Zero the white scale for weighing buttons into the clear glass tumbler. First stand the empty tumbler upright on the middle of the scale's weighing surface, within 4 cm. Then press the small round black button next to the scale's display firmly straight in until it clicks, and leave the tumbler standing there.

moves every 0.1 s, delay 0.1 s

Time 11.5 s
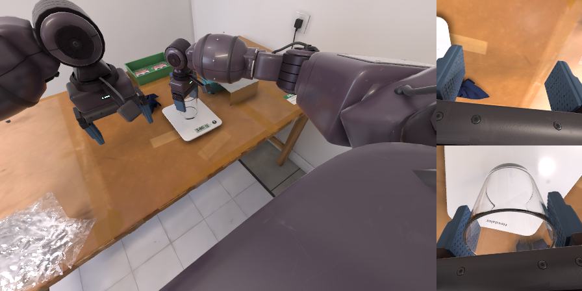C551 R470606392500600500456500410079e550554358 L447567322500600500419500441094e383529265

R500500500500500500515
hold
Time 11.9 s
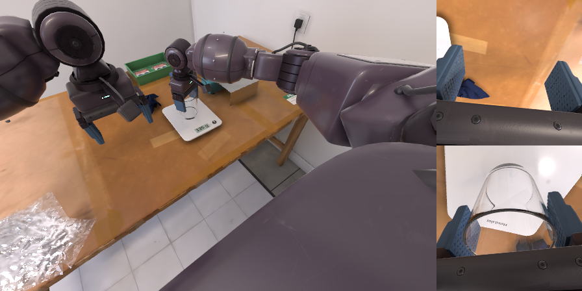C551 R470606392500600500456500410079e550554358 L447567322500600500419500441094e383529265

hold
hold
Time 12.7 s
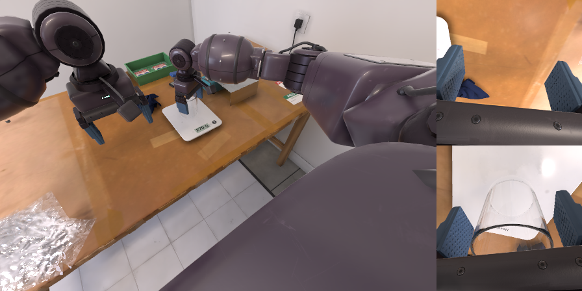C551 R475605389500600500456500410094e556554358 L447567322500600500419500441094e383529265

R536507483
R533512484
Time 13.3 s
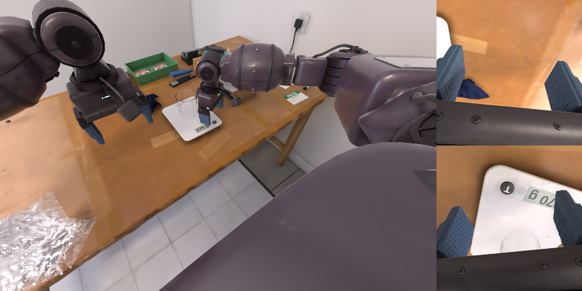C551 R494611380500600500456500410094e576554354 L447567322500600500419500441094e383529265

R502502499
hold
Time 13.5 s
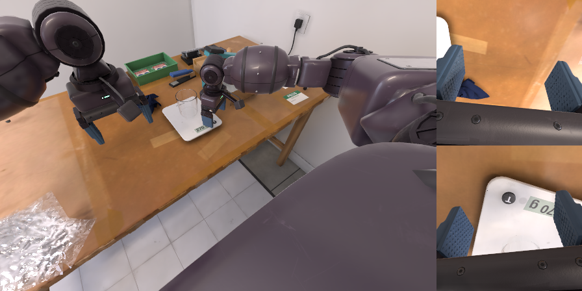C551 R496612379500600500456500410094e578554353 L447567322500600500419500441094e383529265

hold
R500501500500500500460
R500502500500500500460
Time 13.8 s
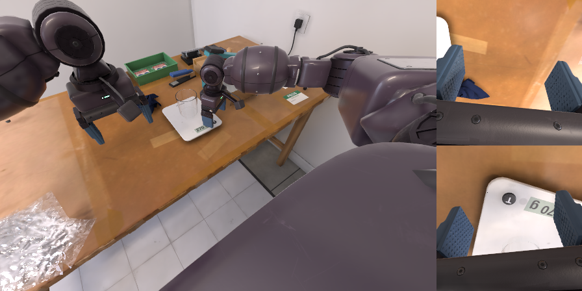C551 R496612379500600500456500410094e578554353 L447567322500600500419500441094e383529265

R500503501500500500460
R500504501
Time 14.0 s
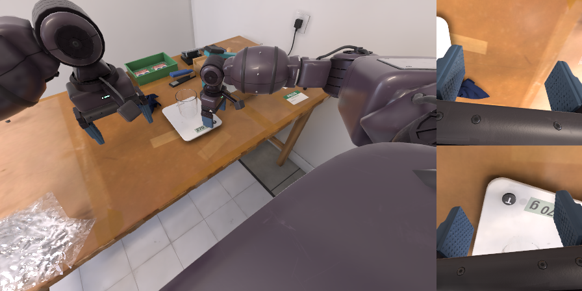C551 R496612379500600500456500410094e578554353 L447567322500600500419500441094e383529265

R500506501500500500460
R500506500500500500460
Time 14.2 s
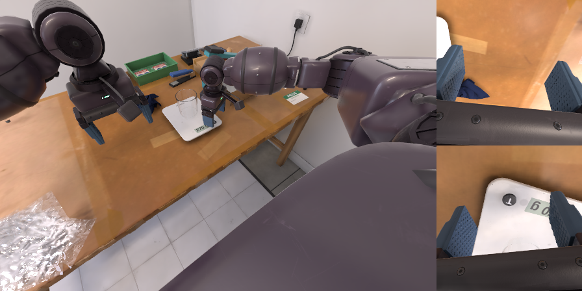C551 R496613379500600500456500410077e578554353 L447567322500600500419500441094e383529265

R500506500500500500460
R500505500500500500460
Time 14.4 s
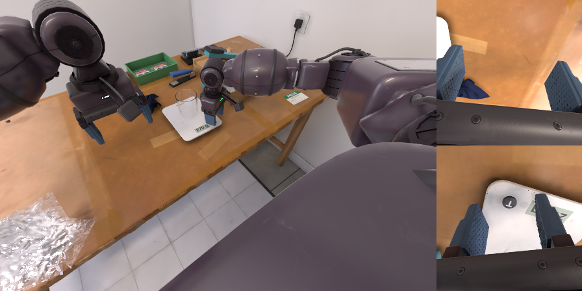C551 R496614379500600500456500410048e578555353 L447567322500600500419500441094e383529265

R500505500500500500466
R500505500
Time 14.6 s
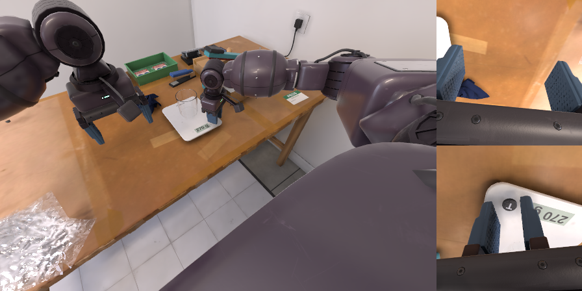C551 R496615379500600500456500410019e578556353 L447567322500600500419500441094e383529265

R500506500
R500506500
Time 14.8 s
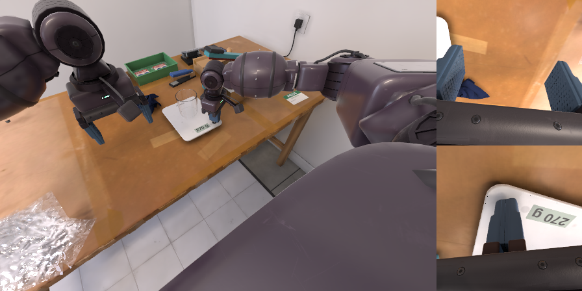C551 R496616379500600500456500410000e577556353 L447567322500600500419500441094e383529265

R499505500
R500505500
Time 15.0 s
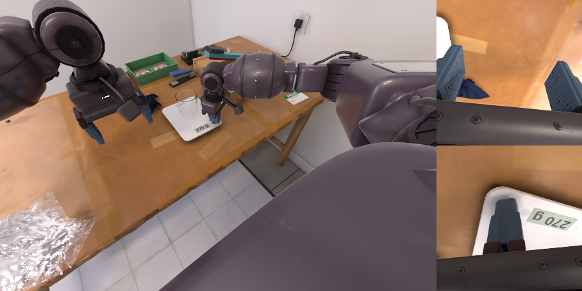C551 R496618379500600500456500410000e577557353 L447567322500600500419500441094e383529265

R500505500
R500506500
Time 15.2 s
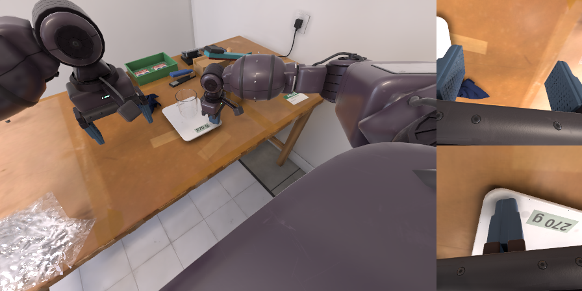C551 R496619379500600500456500410000e577557352 L447567322500600500419500441094e383529265

R500506500
R500500500
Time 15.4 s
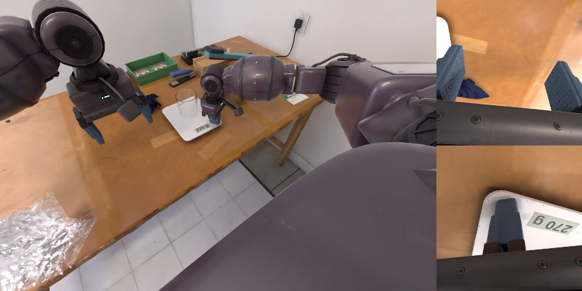C551 R496619379500600500456500410000e577558353 L447567322500600500419500441094e383529265

hold
hold
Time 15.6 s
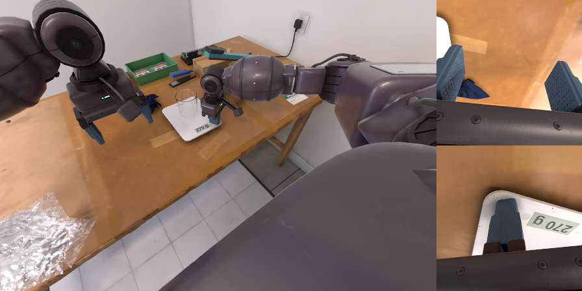C551 R496619379500600500456500410000e577558353 L447567323500600500419500441094e383530266

hold
hold
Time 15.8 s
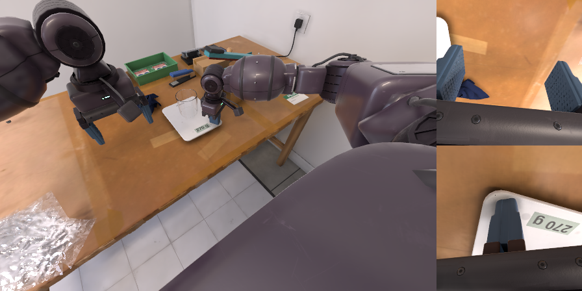C551 R496619379500600500456500410000e577557352 L447567322500600500419500441094e383529265

hold
R500496500
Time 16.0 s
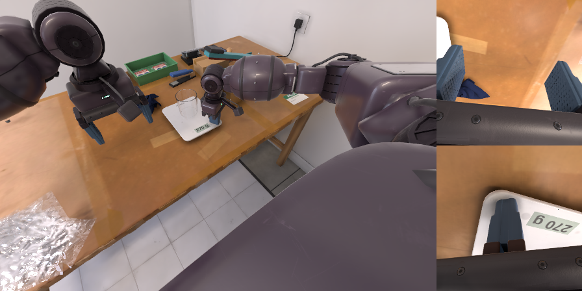C551 R496619379500600500456500410000e577557352 L447567322500600500419500441094e383529265

R500490500
R500483500
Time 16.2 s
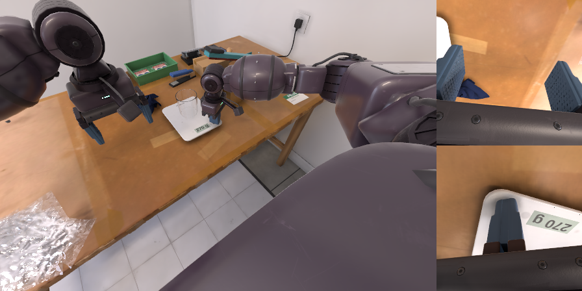C551 R496618379500600500456500410000e577557352 L447567322500600500419500441094e383529265

R500479500
R500485500
